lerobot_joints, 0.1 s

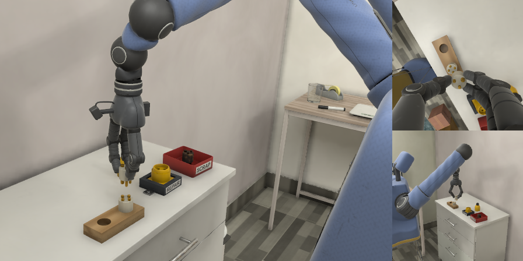R joints 132 5 -112 109 -59 33 -146, 605 159 126, 1 0 -100, 95 -32 1, 22, tips 0 -23 175, 15 21 178, -15 22 177. Torso joints 460. Base. Camera -102 736 553, 62 -71 -34, -74 -67 7
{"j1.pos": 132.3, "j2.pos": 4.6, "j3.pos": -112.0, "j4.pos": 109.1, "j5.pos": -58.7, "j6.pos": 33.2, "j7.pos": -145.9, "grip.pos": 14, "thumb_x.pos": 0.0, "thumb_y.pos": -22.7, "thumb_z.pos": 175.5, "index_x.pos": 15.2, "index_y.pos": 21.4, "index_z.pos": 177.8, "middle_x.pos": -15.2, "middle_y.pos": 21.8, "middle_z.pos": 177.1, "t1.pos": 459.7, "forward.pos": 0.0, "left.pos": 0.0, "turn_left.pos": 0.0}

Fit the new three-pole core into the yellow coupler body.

{"j1.pos": 132.6, "j2.pos": 8.9, "j3.pos": -114.5, "j4.pos": 111.0, "j5.pos": -59.2, "j6.pos": 32.8, "j7.pos": -146.1, "grip.pos": 5, "thumb_x.pos": 0.0, "thumb_y.pos": 3.2, "thumb_z.pos": 163.7, "index_x.pos": 15.2, "index_y.pos": -0.5, "index_z.pos": 169.7, "middle_x.pos": -15.2, "middle_y.pos": 2.1, "middle_z.pos": 169.9, "t1.pos": 459.2, "forward.pos": 0.0, "left.pos": 0.1, "turn_left.pos": 0.0}
